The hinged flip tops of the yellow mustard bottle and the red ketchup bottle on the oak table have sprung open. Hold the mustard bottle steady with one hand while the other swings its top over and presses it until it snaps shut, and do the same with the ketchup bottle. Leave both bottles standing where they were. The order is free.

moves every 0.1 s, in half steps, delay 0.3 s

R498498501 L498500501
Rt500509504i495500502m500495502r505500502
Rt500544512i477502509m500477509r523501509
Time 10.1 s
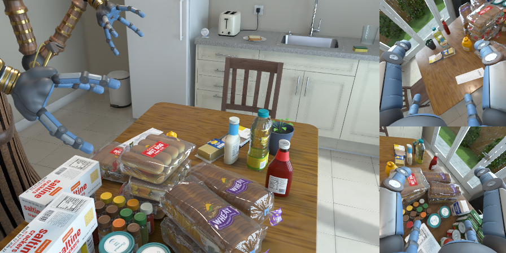C527 R440590435583552521509525404195t500390679i609500679m500609679r391500679e308595480 L430584638571558460463482409196t500610679i610500679m500390679r390500679e315619641

R497498502t500583508i450503512m499450512r550502512 L497498502
Rt500608487i440505509m499440510r560503510
Rt500592472i444504503m499444503r556503503
Ri466502499m500466499r534502499
Rt500520487i491501500m500489499r511501499
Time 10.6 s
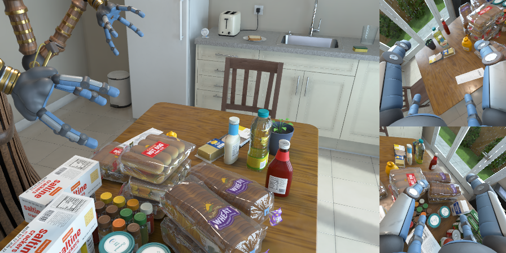C527 R440590435582553521509525404078t500471689i568503691m499569691r431502691e308595480 L430584638571558460463482409196t500610679i610500679m500390679r390500679e315619641

Rt500506495i499500499m500498499r502500499
Rt500495504i494498490m500491490r511499489
Rt500489508i488496469m501491468r509497468
Rt500483511i496495449m501494449r505497449
Rt500485509i505497456m501506453r491497455
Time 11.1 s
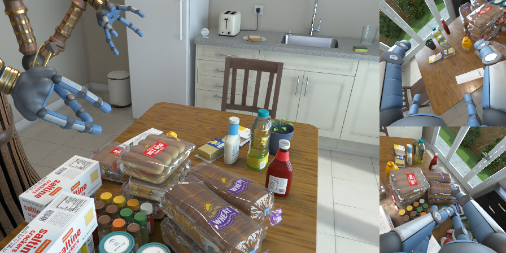C527 R440590435582552521509525404000t500524664i536505689m499535689r466504689e308595480 L430584638571558460463482409196t500610679i610500679m500390679r390500679e315619641

Ri510498473m501498467
Rt500488507i506500493m500502484
Rt500492504i504500496m500503496r497500497
Ri502500497m500501496
Re510510506
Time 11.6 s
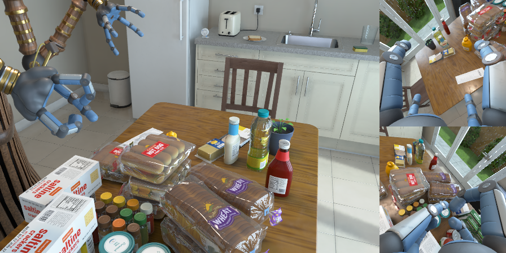C527 R440590435582552521509525404008t500506676i533500635m500534636r467500634e308595480 L430584638571558460463482409196t500610679i610500679m500390679r390500679e315619641

Re525522515
Re535528519
Re537528520
Re539528519
Re538526517
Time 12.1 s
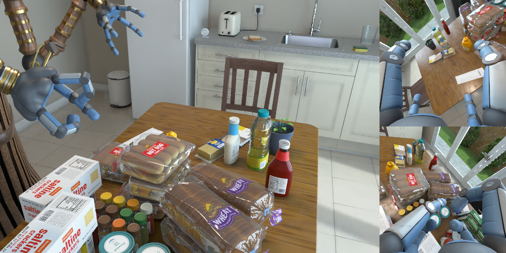C527 R440590435583552521509525404015t500500678i534500632m500535632r466500632e312599482 L430583638571558460463482409196t500610679i610500679m500390679r390500679e315619641

Re537524515
R499498505e534520517 L498500501t500497500i497500500m500503500r503500500
R504502523495496496500e518516527 L503502494497502499500t500492500i491500500m500509500r509500500
R513504541491492489500e514522543 L510504485494506501500t500488500i488500500m500512500r512500500
R516506555489492486500 L514506480494508501500t500490500i489500500m500511500r511500500
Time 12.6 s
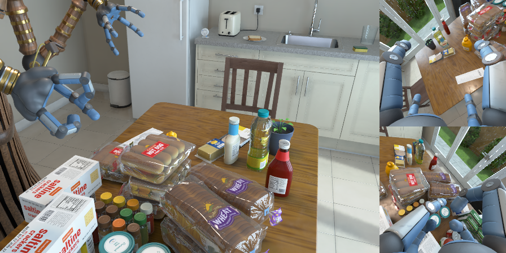C527 R440590436583552521509525404015t500500678i534500632m500535632r466500632e323606488 L430584638571558460463482409196t500609679i609500679m500391679r391500679e315619641

R521504567488490484500e526530571 L517506478494508501500t500492500i496500500m500504500r504500500
R523504570487488482500e513520565 L519508477491508501500i496500500m500504500r504500500
R524504567487486482500e503512556 L518508475489510502500t500502501i493500501m500507501r507500501
R523504566487486482500e487504545 L517508474491510501500t500505500i499500500m500501500r501500500
R529502576484486481500e469498534 L524508465489512502500t500499500i500500499m500500499r500500499
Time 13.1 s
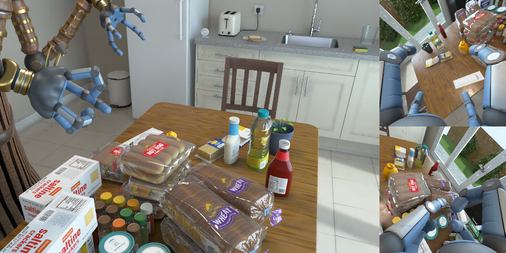C527 R446591451588542523519512403015t500500678i534500632m500535632r466500632e328613505 L435586632567556451457476413171t500594679i596500679m500404679r404500679e318619642

R535500586482484478500e462494527 L530512457486514504500t500492501i490500501m500510501r510500501
R546496589481480476500e475494517 L535514454486516504500t500498500i500500499m500500499r500500499
R555492586481480476500 L537514453485518502500t500500499i502500500m500498500r498500500
R567486574481478479500 L536514451483518503500
R573480561480476482500 L537516453486516504500
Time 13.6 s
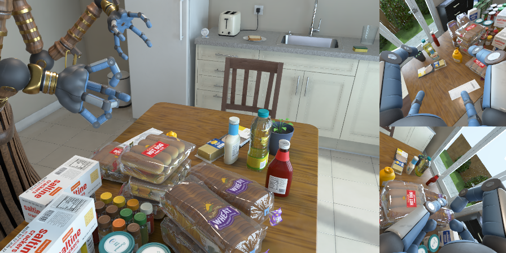C527 R457591473591529530534491406015t500500678i534500632m500535632r466500632e322613515 L443589621558552437447465423161t500592680i588500680m500412680r412500680e324618647

R568478544484478489500 L532512460488514503500
R555478523488482495500 L521508469489510502500
R548478514489484497500 L515506475491508501500
R542478512490486499500 L515506475491508501500
R537480511489488502500 L515506477494508501500
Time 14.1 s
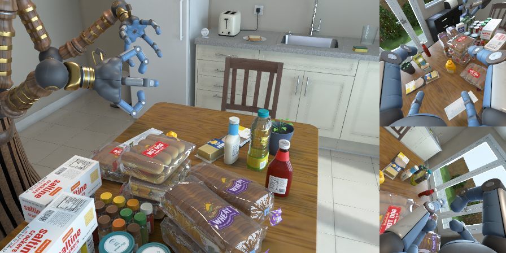C527 R476586488587522544549471418015t500500678i534500632m500535632r466500632e342618515 L453593609546545423439453436168t500594679i593500679m500407679r407500679e332616651

R533480508489488502500 L514506480494508501500
R531480505492486502500e632486531 L514506480494508501500
R530480503490486503500e617480517 L515506477494508501500
R533476504487484505500e612474501 L519506473492510502500
R540470509482478506500e616464485 L527510463488512503500
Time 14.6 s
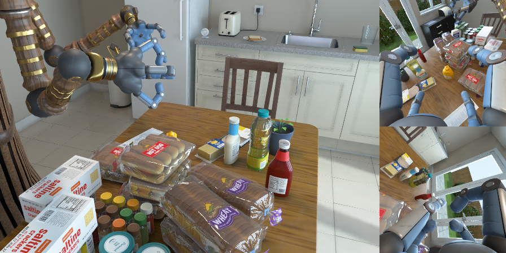C527 R487581491580526553560464428015t500500678i534500632m500535632r466500632e378618524 L457595602538540417435448445168t500594679i593500679m500407679r407500679e338614653

R538468510482476506500e603462474 L529512459488514503500
R527474510484480505500e569470471 L525510467490512503500
R516482511486484504500e531484463 L519508473492510502500
R510482513486486504500e511490452 L515506475491508501500
R508484514486486504500e502490445 L516506472492508502500
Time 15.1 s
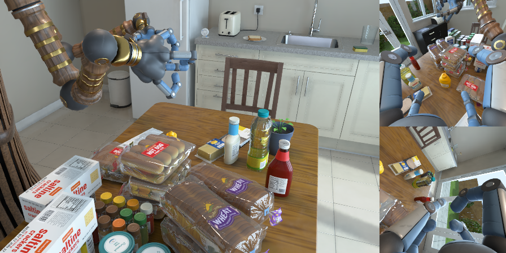C527 R497575493568538563573457447015t500500678i534500632m500535632r466500632e404610520 L465598592527533409431441458168t500594679i593500679m500407679r407500679e348610656

R507488517486484504500e499490443 L520508472492510502500
R508490518486484504500e500488444 L524510470490512503500
R508492521483482503500e500486442 L526510466490512503500
R504494526481480504500e499482440 L527510463490512503500
R501496530480480505500e499480440 L527510463489512502500
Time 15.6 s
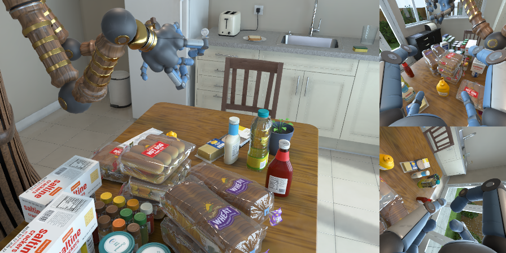C527 R500573497556550566582455465015t500500678i534500632m500535632r466500632e405607505 L471600583516526405429436471168t500594679i593500679m500407679r407500679e358606656

R497498534474478504500e500478437 L527510463489512502500
R492504537473478505500e500476437 L525510464490512503500
R488508539471478506500e499474440 L521508469491510505500
R487510540471478506500e503470442 L517506474493508504500
R485512541472480507500e504468444 L512504481496506500500
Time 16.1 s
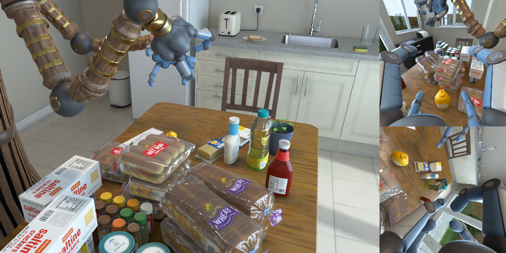C527 R500574505540567562588454493015t500500678i534500632m500535632r466500632e405601487 L479603572503516401428432487168t500594679i593500679m500407679r407500679e373596654

R482514541472480507500e508464447 L509502488497504499500
R480516540469480507500e513460448 L501500495
R480516540469482507500e518456448 L497498499500500500500
R477514539470484508500e523450449
R477514539470484508500e530444452
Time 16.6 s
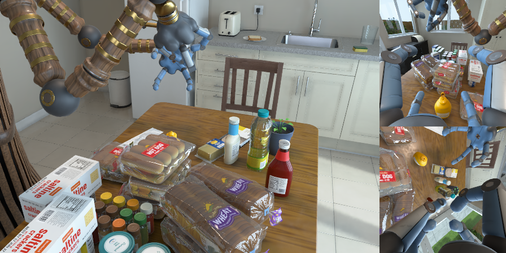C527 R496579515525586546590462523015t500500678i534500632m500535632r466500632e406592472 L483605567497511401429430494168t500594679i593500679m500407679r407500679e381590650

R476514538470484508500e536436455 L496498500
R476510538470484508500e543428458
R476508538468484509500e553418464
R474506539468486509500e561412473
R474502539468488509500e569404483
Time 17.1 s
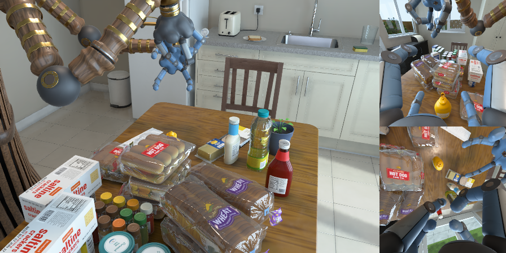C527 R490584525512597520587480545015t500500678i534500632m500535632r466500632e414576459 L483605567497511401429430494168t500594679i593500679m500407679r407500679e381590650

R473500537468488509500e573400494
R475496533472490507500e569406506
R478494529476492507500e562416514
R482494525481494507500e553430520
R486494520487496505500e540450520
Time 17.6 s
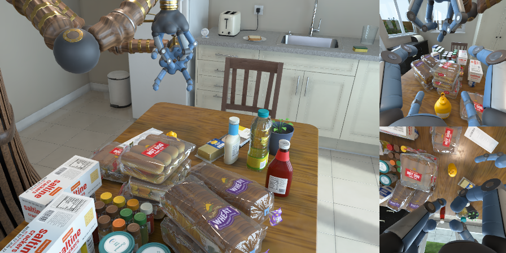C527 R484586533504599490582503558015t500500678i534500632m500535632r466500632e432550455 L483605567497511401429430494168t500594679i593500679m500407679r407500679e381590650

R492494510495498503500e521476516
Re506494506
R496498500500500500500
hold
hold
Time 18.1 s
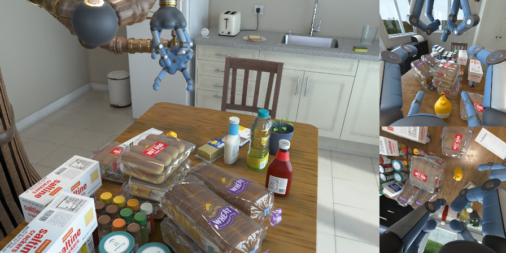C527 R481585537500598479579513560015t500500678i534500632m500535632r466500632e441538458 L483605567497511401429430494168t500594679i593500679m500407679r407500679e381590650

hold
R495496503 L495496503
L493496504
hold
L496496500
R497498502
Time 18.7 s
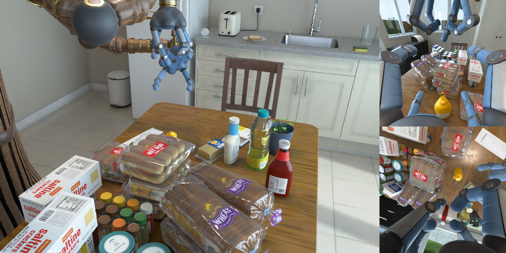C527 R481585537500598479579513560015t500500678i534500632m500535632r466500632e441538458 L483605567497511401429430494168t500594679i593500679m500407679r407500679e380591651

hold
Re504486500
Re507458491
Re509438488
Re507438489
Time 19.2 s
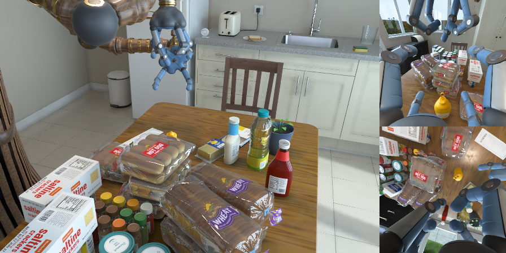C527 R481585537500598479579513560015t500500678i534500632m500535632r466500632e441537458 L483605567497511401429430494168t500594679i593500679m500407679r407500679e380591650

Re507438491
Re507438496
Re506440499
Re506436499
Re505434501 Le507498500
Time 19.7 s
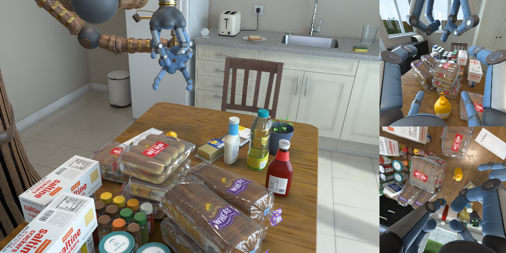C527 R481585537500598478579513559015t500500678i534500632m500535632r466500632e443519455 L483605567497511401429430494168t500594679i593500679m500407679r407500679e380590650

Re503436505
Re504436507 Le509486499
Re504440511
Re504434514
Re503440517
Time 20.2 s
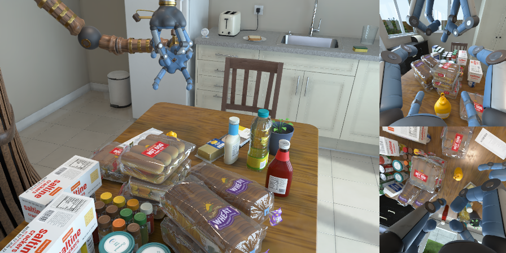C527 R481585537500598478579513559015t500500678i534500632m500535632r466500632e444501456 L483605567497511401429430494168t500594679i593500679m500407679r407500679e380592651

Re503444517
Re502444520
Re502444522
Re501444525
Re500444528
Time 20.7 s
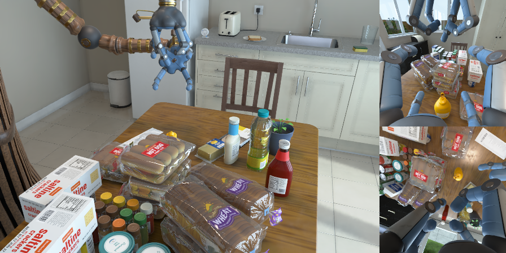C527 R481585537500598479579513559015t500500678i534500632m500535632r466500632e444482460 L483604567497511401429430494168t500594679i593500679m500407679r407500679e381590651

Re501450530
hold
hold
hold
hold
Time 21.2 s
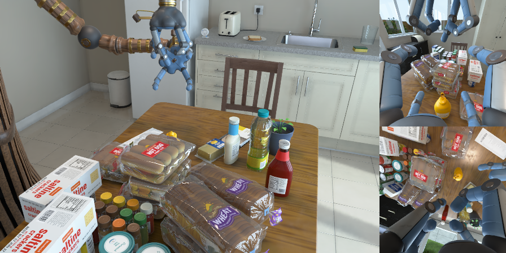C527 R481585537500598478579513559015t500500678i534500632m500535632r466500632e444468467 L483604567497511401429430494168t500594679i593500679m500407679r407500679e380591651

R496500500 L496500500
R497506502e505510504 L497506502e508502498
R497516502e503520505 L497516502e508512498
R497524502e504532502 L497524502e508522498
R497532502e503540501 L496532500e508530498
